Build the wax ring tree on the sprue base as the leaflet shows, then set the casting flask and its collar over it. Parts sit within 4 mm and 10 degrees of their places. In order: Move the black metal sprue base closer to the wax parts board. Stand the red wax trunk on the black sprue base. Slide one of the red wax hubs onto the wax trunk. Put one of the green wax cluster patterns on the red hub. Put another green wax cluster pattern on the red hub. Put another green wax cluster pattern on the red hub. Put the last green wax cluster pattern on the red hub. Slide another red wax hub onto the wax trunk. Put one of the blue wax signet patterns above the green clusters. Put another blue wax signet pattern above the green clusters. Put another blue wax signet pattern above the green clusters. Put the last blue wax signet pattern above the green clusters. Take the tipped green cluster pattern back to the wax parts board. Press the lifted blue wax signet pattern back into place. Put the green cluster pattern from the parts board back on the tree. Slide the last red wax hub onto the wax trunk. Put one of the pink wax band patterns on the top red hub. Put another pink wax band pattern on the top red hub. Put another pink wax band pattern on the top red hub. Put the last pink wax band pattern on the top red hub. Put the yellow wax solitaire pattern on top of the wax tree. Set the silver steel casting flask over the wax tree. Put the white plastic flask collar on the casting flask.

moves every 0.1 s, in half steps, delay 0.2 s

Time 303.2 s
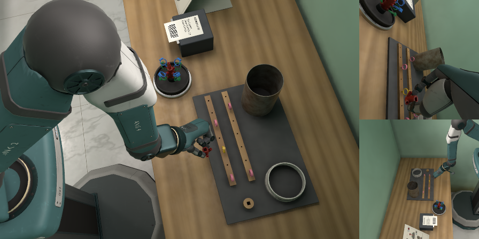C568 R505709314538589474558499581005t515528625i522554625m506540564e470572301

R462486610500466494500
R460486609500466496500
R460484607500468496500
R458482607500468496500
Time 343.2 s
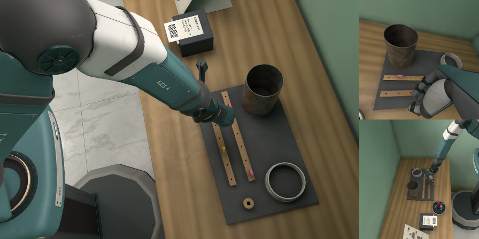C568 R513706328472589535589538476011t514528625i521555626m505554625e469569298

R545518433488478475500
R543518437486478475500
R540516441486478475500
R538516445484480475500
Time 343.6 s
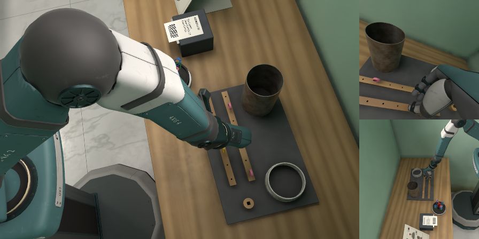C568 R524710313483596523598520490011t514528625i521554626m505554625e474573291

R536518448484482475500i500501500
R534520452484482475500
R527522462486486477500
R522522470487488481500
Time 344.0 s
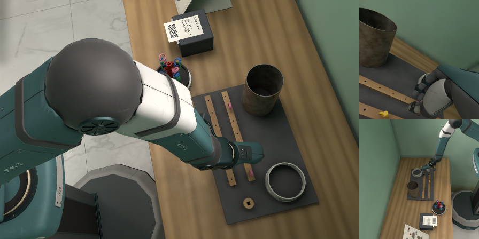C568 R532714301499599510600501504011t514528625i521554626m505554625e479579286

R516522479491492487500i500499500
R507522486494496494500
R502514494
hold
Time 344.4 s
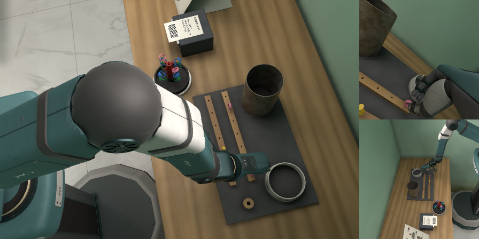C568 R537719296510599502599489512011t514528625i521555626m505554625e483585284

Ri500501500
hold
R500502500t501502500i503510500m502510500
R500512500t501500500i503511500m502511500
R500524502t501500500
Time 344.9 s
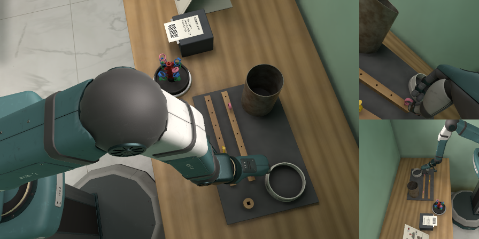C568 R537720295511599502599489513012t514528625i521555626m505554625e484586284

R500530502
R500526500m500502500
R498514500
R498504500
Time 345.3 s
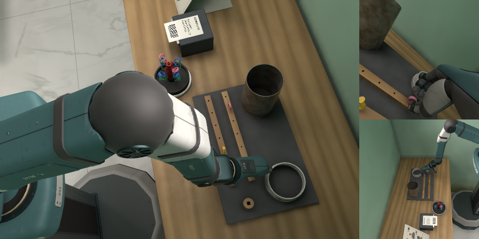C568 R537725295511599502599489513022t515528625i524565626m507565625e486590285

hold
hold
Rt500506500i500494500m500495500
hold
Rt500506500i500494500m500495500
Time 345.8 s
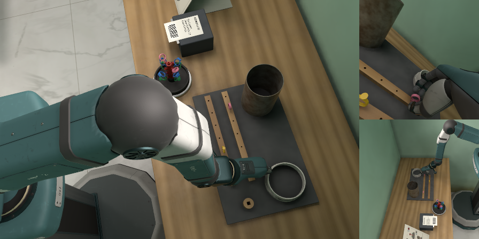C568 R537726295511599502599489513021t515529625i524565626m507565625e486591285

Rt500506500i500493500m500495500
Rt500505500i500494500m500495500
Rt500505500i500493500m500495500
Rt500506500i499494499m500495500
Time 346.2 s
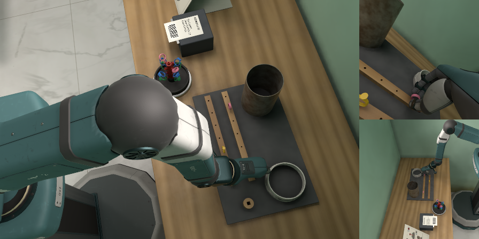C568 R537726295511599502599489513008t515535625i524557626m507559625e486591285

Rt500506500m500495500
Rt500503499m500499499
Rt501507497i499496498m499498498
Rt502510496i499494498m499497497
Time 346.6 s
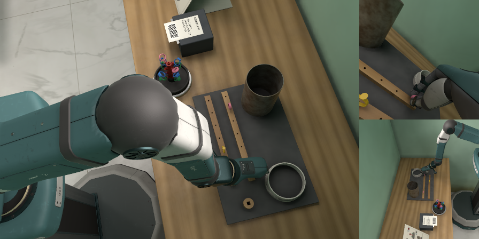C568 R537726295511599502599489513000t514539626i524553626m507555626e486591285

R500498500t502509497m499496498
R500494500
R498486500t501506498i498493498
R498480498
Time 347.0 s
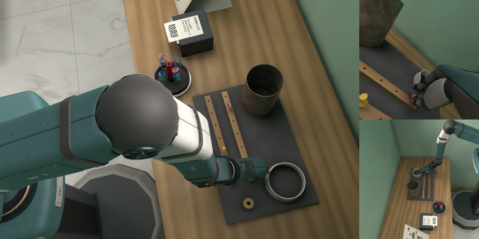C568 R538726295511599502599489513000t515541624i525553626m506555625e486591285

R500480498
R500482500t501506498i498495498
R500490500
hold
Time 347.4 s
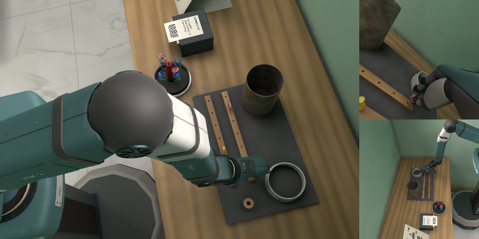C568 R537722295511599502599489513000t515541624i524551626m506554625e484587284

R500498500
hold
hold
hold
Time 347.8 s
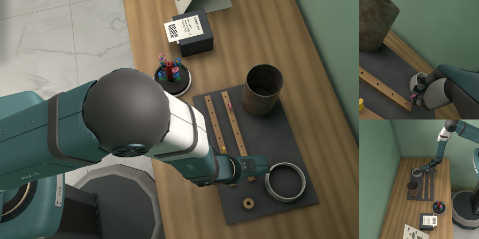C568 R537721295511599502599489513000t515542624i524551626m506555625e484586284

R495490512500498502500
R488476525500496504500
R478470551501490508500
R469470574501486514500
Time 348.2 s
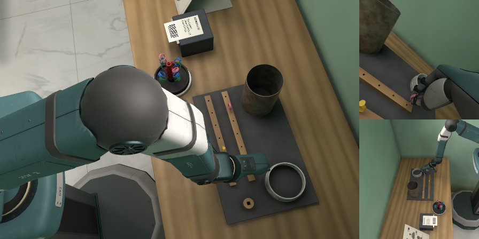C568 R536718299509600502598491515000t515542624i524551626m506555625e483584286

R464474588499484518500
R461476593499482518500
R461480595499482520500
R461482597496482522500
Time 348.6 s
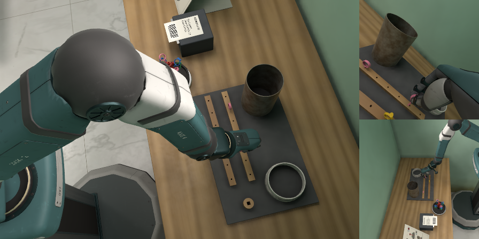C568 R528713315498600502597502526000t515542624i524551626m506555625e476577295

R459484599496484522500
R459486599494484522500
R459486599492484522500
R459488599492484522500
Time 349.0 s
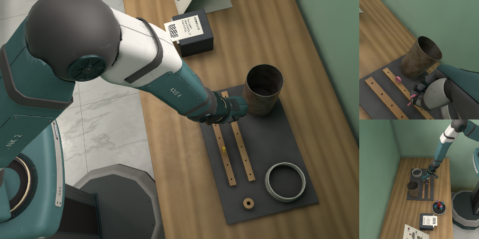C568 R519710335482598497591518538000t515542624i524551626m506555625e470574305

R455488599490484521500
R453490599488484521500
R453490597488484521500
R451490597487486519500
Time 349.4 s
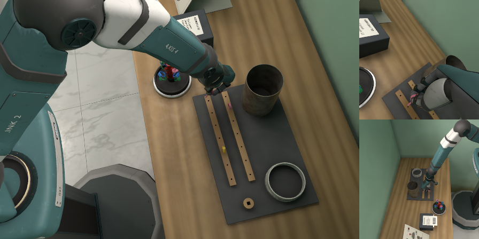C568 R507707357466593485580537547000t515542624i524551626m506555625e464575316

R449490593487486519500
R448492586487486517500
R451494573489488513500
R458498557491490509500
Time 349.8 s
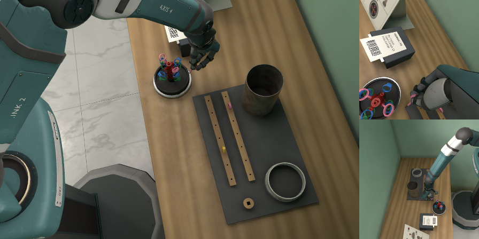C568 R497705374457586473570551550000t515542624i524551626m506555625e460581327

R467504534494494506500
R477508514496498504500
R488504503
hold
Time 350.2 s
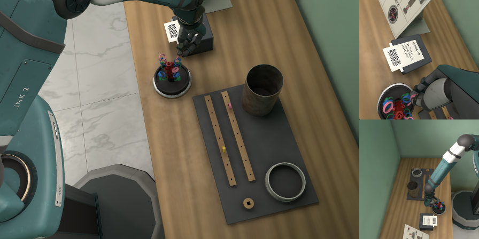C568 R490706382454582466565557550000t515542624i524551626m506555625e457585333

hold
hold
R498504496502500498500
R494506494504500496500
R496506496
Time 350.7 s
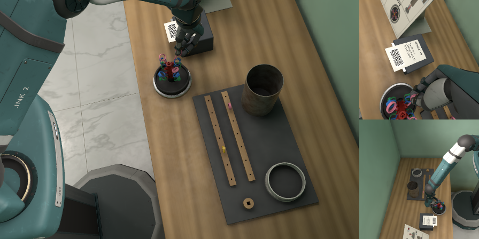C568 R489706382455583466565556551000t515542624i524551626m506555625e456585333

R498506498
R500508498500502500500
R500506498
Rt500506498m500496498
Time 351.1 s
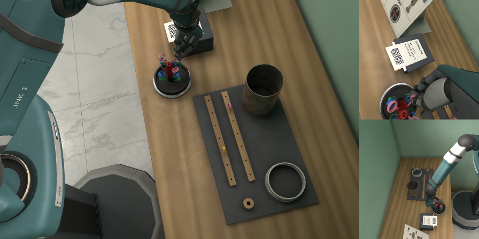C568 R489707381455583468566555551000t515542624i524551626m506555625e456584333

R498502498
R496502498
R496502498
hold
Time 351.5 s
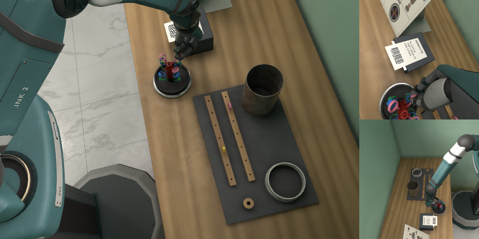C568 R488708381455583468566555551000t514541624i524551626m506554625e456584333

hold
hold
hold
hold
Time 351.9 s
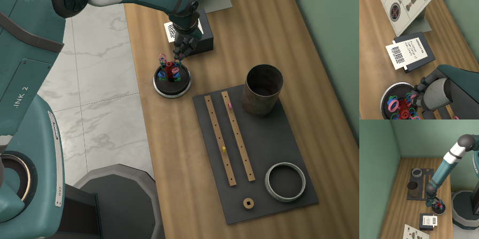C568 R488708381455583468566555551000t514541624i524551626m506554625e456584333

hold
hold
hold
hold
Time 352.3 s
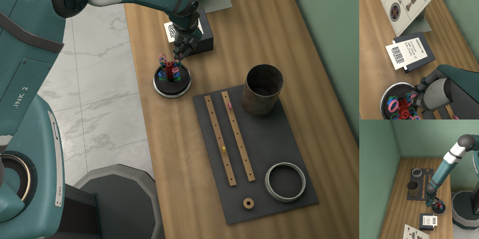C568 R488708381455583468566555551000t514541624i524551626m506554625e456584333

hold
hold
R498500498500496500500t502507498
R496502498500494500500t502508498i499495498m500495498
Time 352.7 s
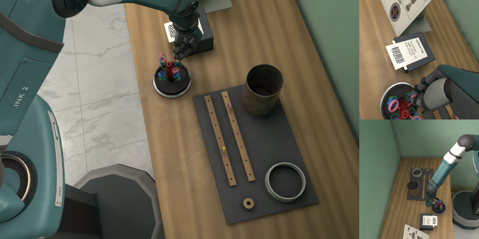C568 R488708381455583468566555551000t514541624i524551626m506554625e456584333

R496502498t502508497
R494504498500496500500i499494498
hold
R498502496
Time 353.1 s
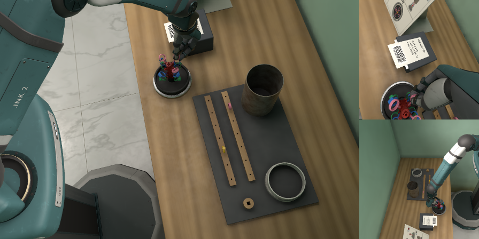C568 R487709380457584466565555553000t514542624i524551626m507554625e456584333

hold
R500500500
hold
hold
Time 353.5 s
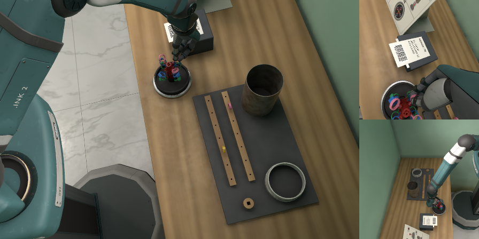C568 R487709380457584466564555553000t514541624i524551626m507554625e456584333

hold
hold
Rt501497500i500503501m499497498
Rt502498500
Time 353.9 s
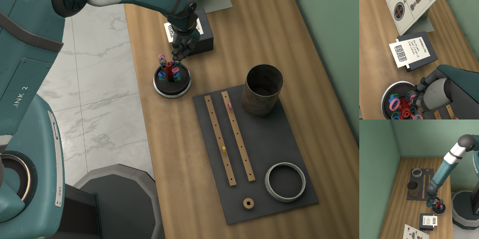C568 R487709380457584466564555553000t514541624i524551626m507554625e456584333

Rm499496498
Rt502498499i500503501m499496498
Rt502498499
Rt501497500i500503501m499498499
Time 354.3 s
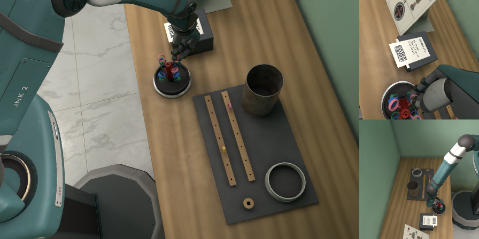C568 R487709380457584466564555553000t516539624i525554627m506551623e456584333

Rt500494501i499503501m499501501
Rt498492501m499503501
Rt497492501i499503501
Rt496494501i499503501
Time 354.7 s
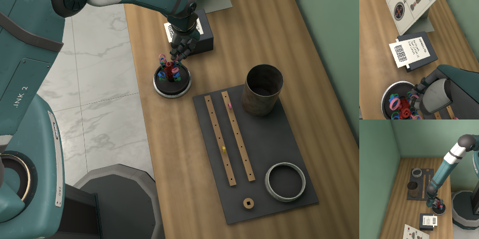C568 R487709380457584466564555553006t517533624i524558628m505550623e456584333

Rt497497500i499503500
Ri499503500
hold
Ri499498499
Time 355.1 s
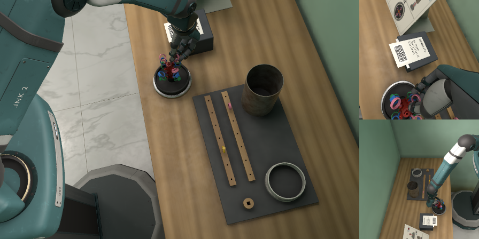C568 R487709380457584466564555553013t513528624i523561628m504552623e456584333

R502498500i499496499
R504496502i499496499
R506494504i499496499
R506494504
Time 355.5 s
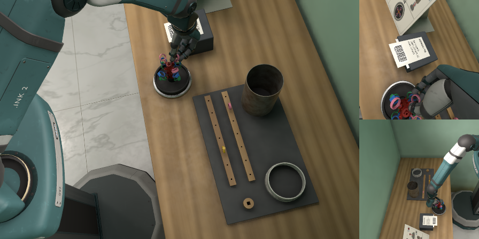C568 R488708380457583466564555553012t513528624i521558627m504552623e456584333

R510490507
R513484511500502500500
R517478513
R519474513
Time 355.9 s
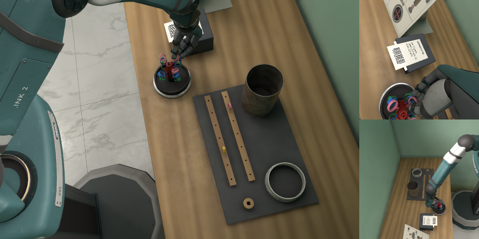C568 R489706382456583466565555553011t513528624i521556626m504552623e456584333

R520476505504502496500
R524478496511504491500
R528484476517506483500
R531490460524506478500
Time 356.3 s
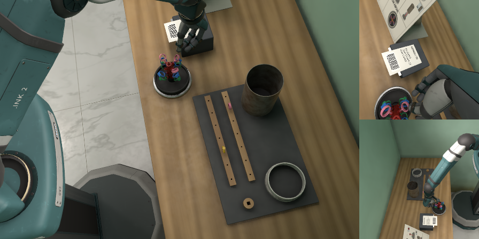C568 R494701383459586470567551554011t513528624i521556626m504552623e456582331

R532498450526506474500
R530506444526508472500
R529516436524508472500
R529528428522508470500
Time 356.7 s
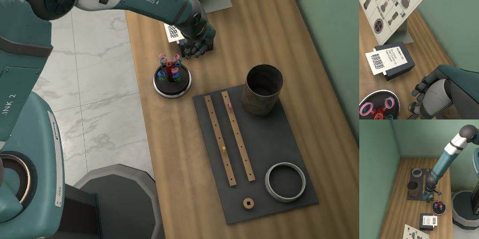C568 R501701374474596489577527557011t513528624i521556626m504552623e457573323

R532540424520506467500
R534546422518506467500
R537548427516508467500
R539544435517508465500
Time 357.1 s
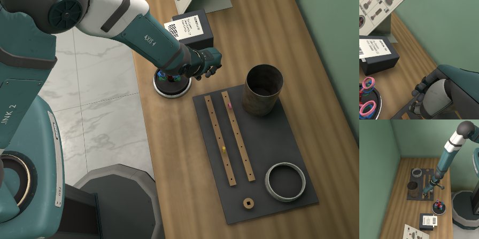C568 R509709360497600505583499555011t513528624i521556626m504552623e463575318

R542534447515506465500
R545524459513506465500
R542520471512506469500
R536518481510504475500
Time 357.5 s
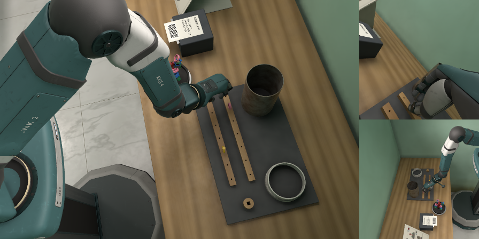C568 R519716349522596516582472549011t513528624i521556626m504552623e473587315

R525518488505502482500
R515518493503502490500
R504512494502502496500
hold
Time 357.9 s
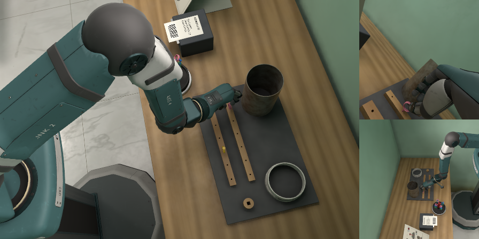C568 R525720346535591520579459546011t513528624i521556626m504552623e478596315

hold
hold
R502512500t502504500i503507499m502510502
R502526502
R502530500i503506499
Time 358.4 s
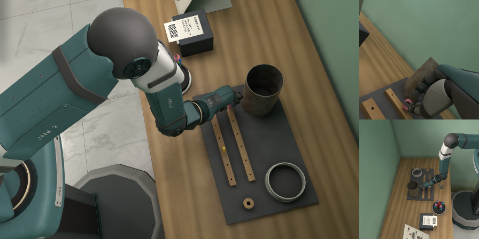C568 R525721346536591521579459545011t513528624i521556626m504552623e479597315

R500526500i501502500
R498514500
hold
R500500500
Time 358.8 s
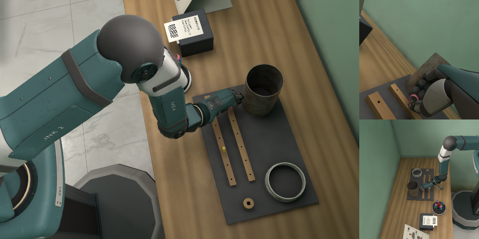C568 R525727346536591521579459545015t515531624i524562625m506562625e480603316

hold
Rt500505500i500495500m500495500
hold
Ri500495500m500495500
Rt500504500i500494500m500495500
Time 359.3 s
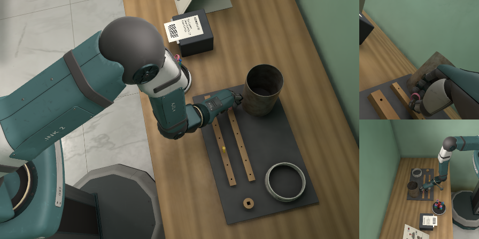C568 R525727346536591521579459545009t515535624i524559626m506559625e480603316

Rt500504500i500495500m500495500
Rt500504500i500494500m500495500
Rt500504500i500497500m500496500
Rt500505500i500499499m500500499
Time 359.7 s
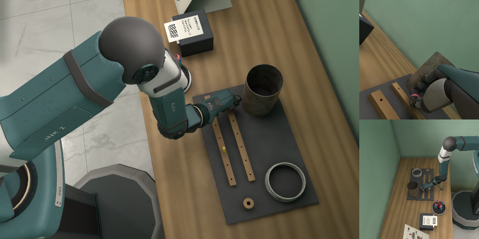C568 R525727346536591521579459545000t515539624i524553626m506554626e480603316

Rt500502499i499497498m500498498
Rt501505498i498495498m500496498
Rt501505497i498494498m500494497
R500498500t501506498m499495498
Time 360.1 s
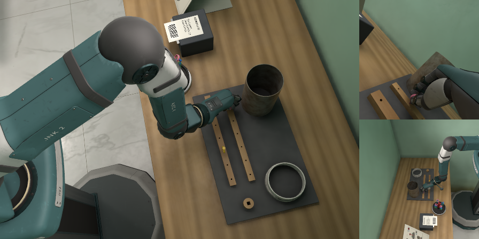C568 R525727346536591521579459545000t515541624i524553625m507554625e480603316

R500494500m499495498
R500486500
R500478500
R498478500
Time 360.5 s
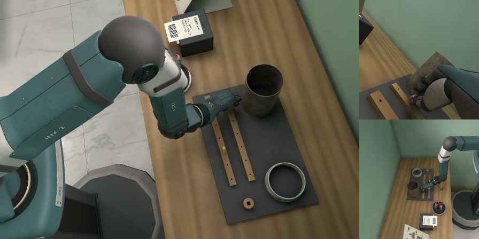C568 R525725346536591521579459545000t515540624i523551625m506553625e480601316

R500484500i500497499
R502490500
hold
hold
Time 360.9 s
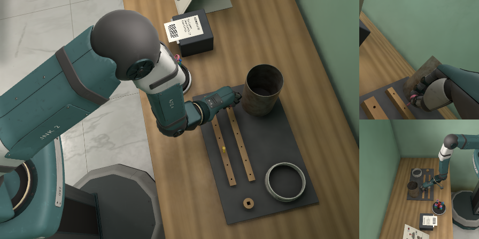C568 R525722346536591521579459545000t515540624i524551625m506553625e479598315

hold
R494490500496496498500
R486478501490492497500
R478474502482486495500
R472476504476482494500
